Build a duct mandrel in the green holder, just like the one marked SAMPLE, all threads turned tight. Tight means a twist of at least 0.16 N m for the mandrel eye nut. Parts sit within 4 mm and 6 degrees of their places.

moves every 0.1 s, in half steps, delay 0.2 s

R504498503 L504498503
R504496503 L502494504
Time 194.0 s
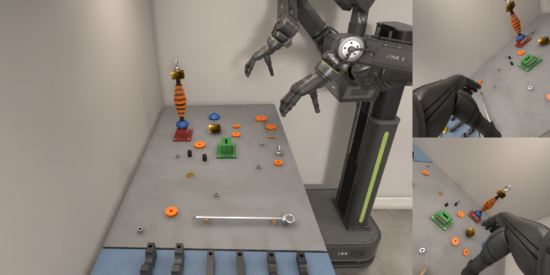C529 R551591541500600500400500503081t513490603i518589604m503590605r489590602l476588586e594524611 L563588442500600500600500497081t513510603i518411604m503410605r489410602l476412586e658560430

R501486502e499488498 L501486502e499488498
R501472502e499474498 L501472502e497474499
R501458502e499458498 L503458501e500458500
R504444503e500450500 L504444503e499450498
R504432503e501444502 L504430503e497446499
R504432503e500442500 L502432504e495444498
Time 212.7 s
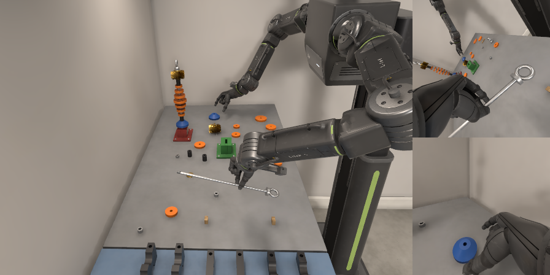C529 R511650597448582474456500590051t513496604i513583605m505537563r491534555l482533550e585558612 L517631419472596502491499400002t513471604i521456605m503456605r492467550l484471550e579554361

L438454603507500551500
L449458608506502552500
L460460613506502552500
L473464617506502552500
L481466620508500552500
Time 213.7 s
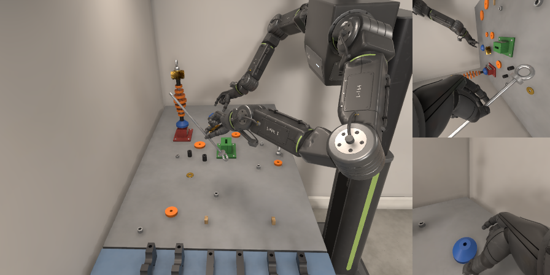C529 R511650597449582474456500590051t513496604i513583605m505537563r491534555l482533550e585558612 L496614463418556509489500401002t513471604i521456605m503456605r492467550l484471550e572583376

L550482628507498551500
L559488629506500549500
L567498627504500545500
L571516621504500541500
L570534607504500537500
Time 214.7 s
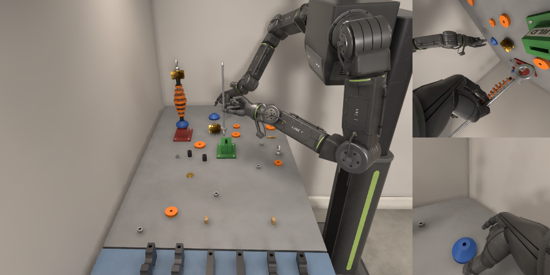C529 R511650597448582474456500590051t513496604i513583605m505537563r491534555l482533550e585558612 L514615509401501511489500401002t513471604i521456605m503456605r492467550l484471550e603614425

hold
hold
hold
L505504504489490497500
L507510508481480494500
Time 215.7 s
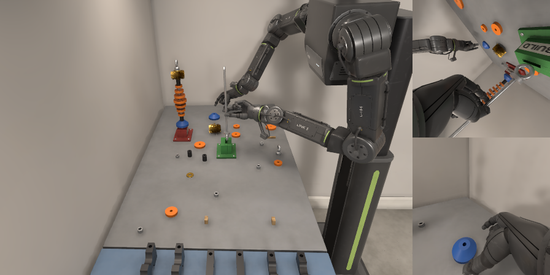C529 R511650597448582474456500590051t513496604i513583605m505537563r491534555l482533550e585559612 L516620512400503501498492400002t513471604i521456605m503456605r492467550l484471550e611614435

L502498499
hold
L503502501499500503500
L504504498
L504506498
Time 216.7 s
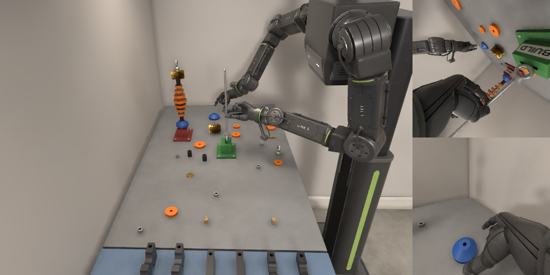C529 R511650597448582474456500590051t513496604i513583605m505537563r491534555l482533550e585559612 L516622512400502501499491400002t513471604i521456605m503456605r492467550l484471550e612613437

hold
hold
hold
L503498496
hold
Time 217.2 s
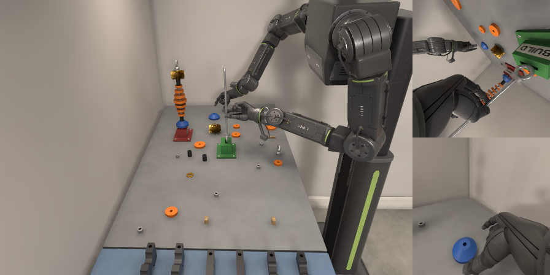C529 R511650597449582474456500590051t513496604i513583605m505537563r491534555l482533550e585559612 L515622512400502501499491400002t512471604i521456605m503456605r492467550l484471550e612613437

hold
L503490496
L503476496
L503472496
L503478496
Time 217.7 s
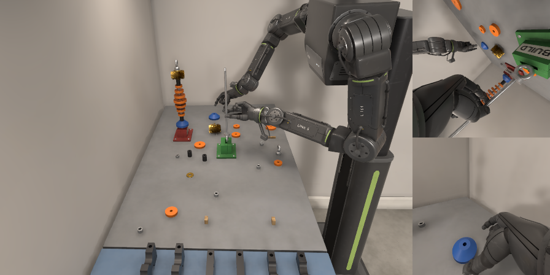C529 R511650597448582474456500590051t513496604i513583605m505537563r491534555l482533550e585559612 L516621511400502501499491400002t513471604i521456605m503456605r492467550l484471550e612613437

hold
L502494499501500502500
hold
hold
L501500497
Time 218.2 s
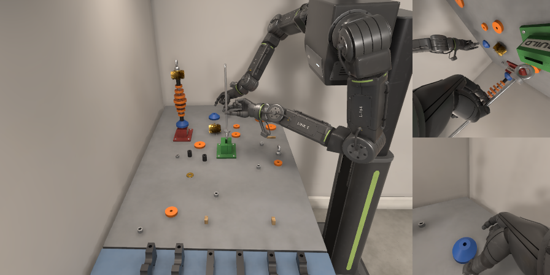C529 R511650597448582474456500590051t513496604i513583605m505537563r491534555l482533550e585559612 L516618511400502501499491400002t513471604i521456605m503456605r492467550l484471550e611614435

L499506498502504499500
L497514499503508496500
L499512498503508496500
L499508498
L501502497
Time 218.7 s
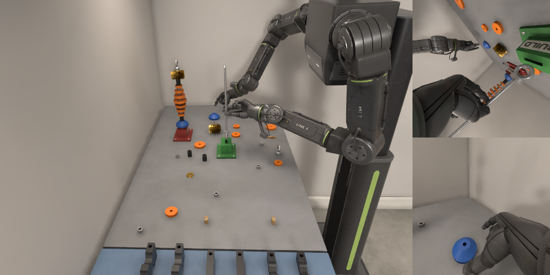C529 R511650597448582474456500590051t513496604i513583605m505537563r491534555l482533550e585559612 L515620512400503503497492400002t513471604i521456605m503456605r492467550l484471550e610614434

hold
hold
hold
hold
hold
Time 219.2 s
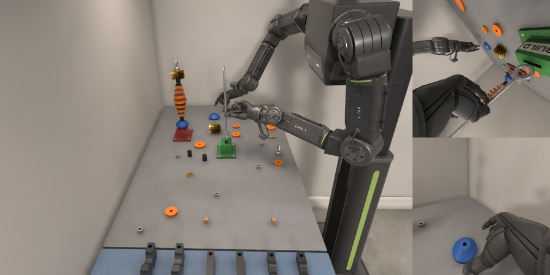C529 R511650597448582474456500590051t513496604i513583605m505537563r491534555l482533550e585558612 L515620512400503505495493400002t513471604i521456605m503456605r492467550l484471550e608614432

hold
L503498496
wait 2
L501500497
L502502499500502500500
L502506499
L504506498
L503508496
L503508496
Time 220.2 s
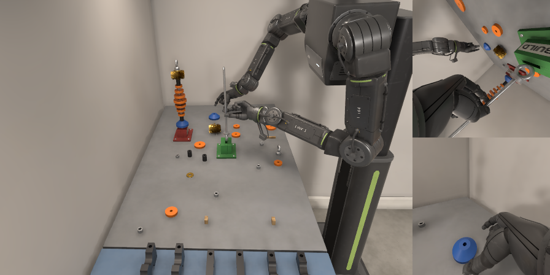C529 R511650597448582474456500590051t513496604i513583605m505537563r491534555l482533550e585559612 L515621511400504505494493400002t513471604i521456605m503456605r492467550l484471550e608614432

L502508499
L502512499
L501498497
hold
hold
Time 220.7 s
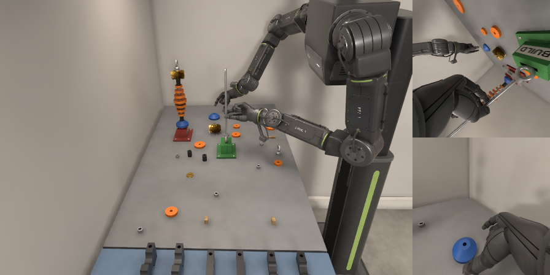C529 R511650597448582474456500590051t513496604i513583605m505537563r491534555l482533550e585559612 L515623512400503506494493400002t513471604i521456605m503456605r492467550l484471550e608614432

hold
hold
hold
L503482501
L503470501
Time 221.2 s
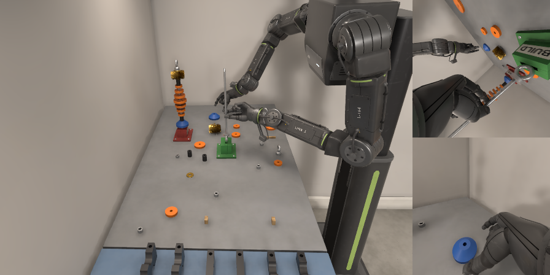C529 R511650597448582474456500590051t513496604i513583605m505537563r491534555l482533550e585559612 L515622511400504506494492400002t513471604i521456605m503456605r492467550l484471550e608614432

L503470501
hold
hold
hold
hold
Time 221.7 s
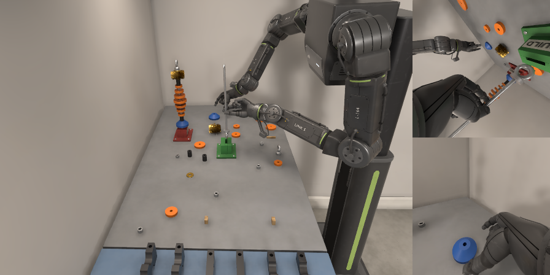C529 R511650597448582474456500590051t513496604i513583605m505537563r491534555l482533550e585559612 L515618512400504506494492400002t513471604i521456605m503456605r492467550l484471550e606615431

L500506496500502500500
L497514495500504500500
L497514495
L498510496
hold
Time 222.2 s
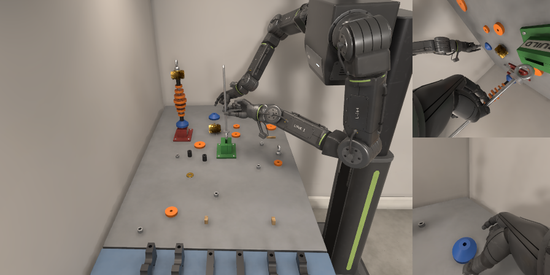C529 R511650597448582474456500590051t513496604i513583605m505537563r491534555l482533550e585559612 L515619512400504507493492401002t513471604i521456605m503456605r492467550l484471550e606615430

hold
hold
hold
L501500497500502500500
L501504497
L502506499
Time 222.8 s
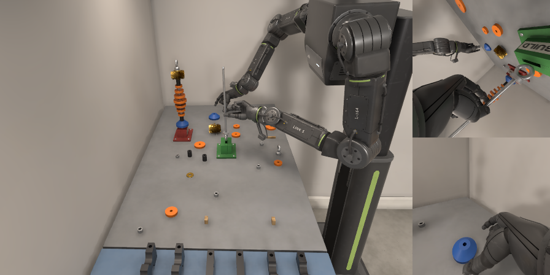C529 R511650597448582474456500590051t513496604i513583605m505537563r491534555l482533550e585559612 L515620512400504507492492401002t513471604i521456605m503456605r492467550l484471550e605615429

L504508498
L504508498
L503508496
L501510497
L501512497
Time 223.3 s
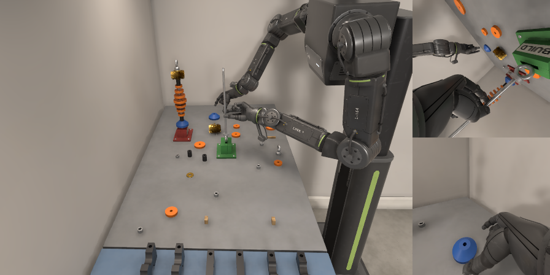C529 R511650597448582474456500590051t513496604i513583605m505537563r491534555l482533550e585559612 L515622512400504508491492401002t513471604i521456605m503456605r492467550l484471550e605615429

L502512499
L504514498
L504516498
L504516498
L501514497
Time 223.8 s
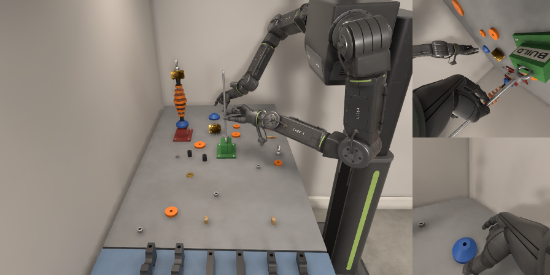C529 R511650597448582474456500590051t513496604i513583605m505537563r491534555l482533550e585559612 L515625512400504508492492401002t513470604i521455605m503456605r492467550l484471550e606615430

L501514497
L501514497
L502514499
L502512499
L502510499
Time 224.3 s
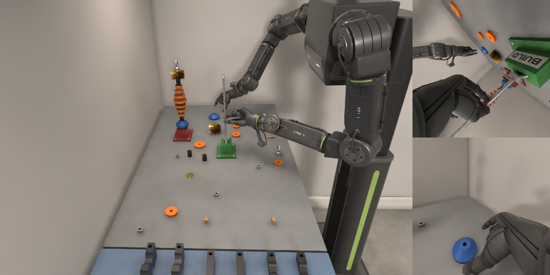C529 R511650597448582474456500590051t513496604i513583605m505537563r491534555l482533550e585559612 L514628511400504508492492401002t513470604i521455605m503456605r492467550l484471550e607614432

hold
L503504496
L503504496
L501506497
hold
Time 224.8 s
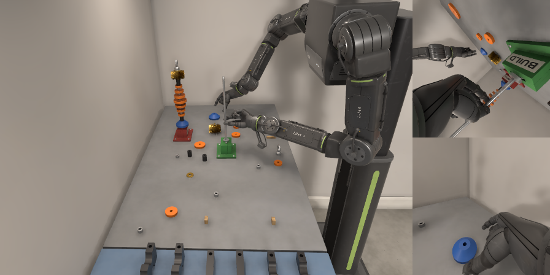C529 R511650597448582474456500590051t513496604i513583605m505537563r491534555l482533550e585559612 L515629512400504508492492401002t513470604i521455605m503456605r492467550l484471550e608614433

L502504499
L502498499
hold
L501498497
hold
hold
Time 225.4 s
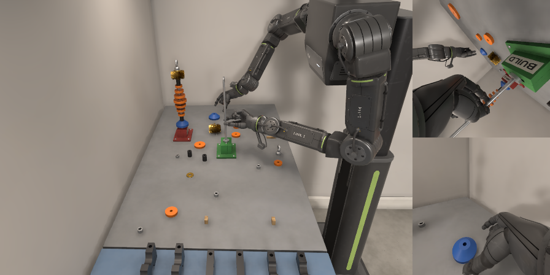C529 R511650597448582474456500590051t513496604i513583605m505537563r491534555l482533550e585559612 L515630512400504508492492401002t512470604i521455605m503456605r492467550l484471550e608614433

hold
R489512492t500502501i500497501
R474526487t500507501i500492501m500500499r500500499l501500499
R465538483t500503500i500497500r501500500l501500500e472544479
R467544482t500505501i500495501l501500499e478550476
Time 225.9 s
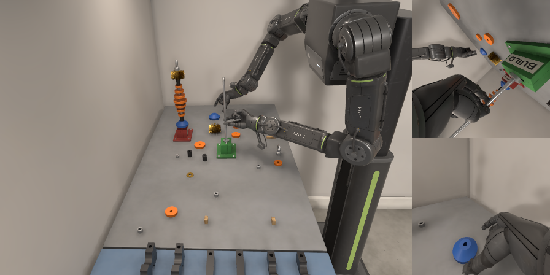C529 R510651596448582474456500590050t513497605i513581605m505537563r491534555l482533550e585559612 L515630511400504508492492401002t513470604i521455605m503456605r492467550l484471550e608614433

R476542486t500499499i500503499r500500501l500501500e486548478
R485536490l500501500e489540481
R492522493i500503499l500500501
Ri500501500
hold
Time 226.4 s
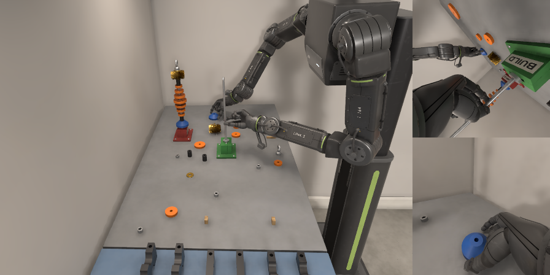C529 R504659594448582474455500590045t513500605i513579605m505537562r492534556l482533550e580568608 L515630511400504508492492401002t513470604i521455605m503456605r492467550l484471550e608614433

R501500497
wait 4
R502500499502502499500
R501502497e508510498
R501504497e510512497
R504504498500500500500e510512497
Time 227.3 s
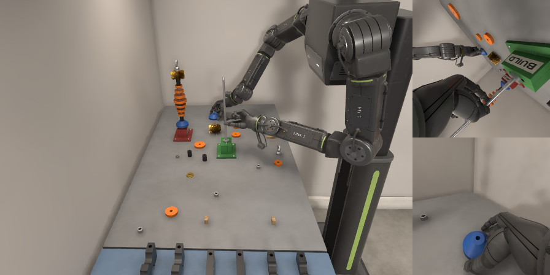C529 R504660594449582475456500590046t513500604i513580605m505537562r492534556l482533551e580569607 L515630511400504508492492401002t513470604i521455605m503456605r492467550l484471550e608614433

R502498499t499499500e500500500
Rt498499500
hold
hold
Rt498500500
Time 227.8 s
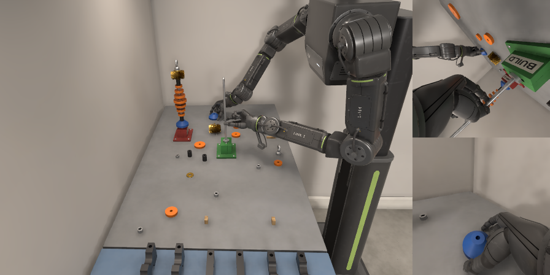C529 R504660594449582475456500590047t514499604i513580605m505537562r492534556l482533551e581570607 L515630511400504508492492401002t513470604i521455605m503456605r492467550l484471550e608614433

hold
Rt498502500i500498500 Lt502485495i497508497m501508496
R503498496t499506500i500494500 Lt501493498i499504499m500503498
Lt500501500i501500500m499500500
Rt500506500i500494500e509506500 Lt500501500i500499500m499499500
R501498497t500505500i500494500 Lt500502500i500498500m500498500
Rt500505500i500494500 L504498498t500502500i500498500m500498500
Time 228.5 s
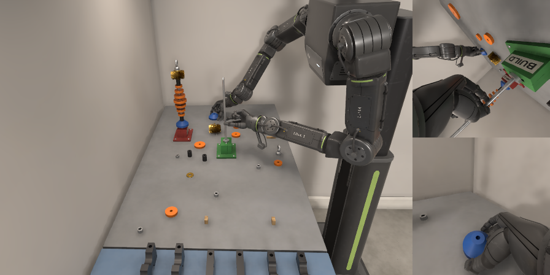C529 R504660593449582475456500590041t513502604i513575605m505537562r492534556l482533551e581570607 L515630511400504508492492401004t513471604i522454606m503455605r492467550l484471550e608614433

Rt499500500i500499500e509508500 L507498496t500504500i500495500m500495500
Rt500505500i500495500r500500499l500500499 L527496492t500509500i500488500m500488500r500500503l500499500
Rt500510500i500490500m500500498r500500497l500500498 L549494482t500514500i500487499m501484500l500498501
Rt500513500i501487499m500500497l501500498e511508499 L545488453505498493500t500513500i499485499m502485500
Rl501500498 L523482417511494483500t500507500r500500502l500499500
